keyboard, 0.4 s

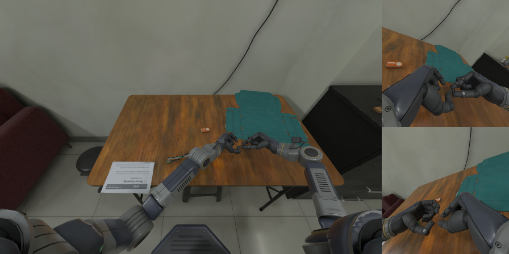R 254 542 377, -91 42 0, 0 0 100, 1, tips 15 31 126, 17 50 125, 6 44 68, -10 41 61, -22 40 55. L 227 548 377, 90 43 -1, -1 0 -100, 14, tips 19 -25 107, 18 -65 108, 6 -43 74, -10 -40 66, -22 -39 59. Base. Head 0 48. Camera 640, 0 74 67, 100 0 0

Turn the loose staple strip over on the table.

R> x1 L> a66 r5 j13 x4 thumb -2 -5 -1
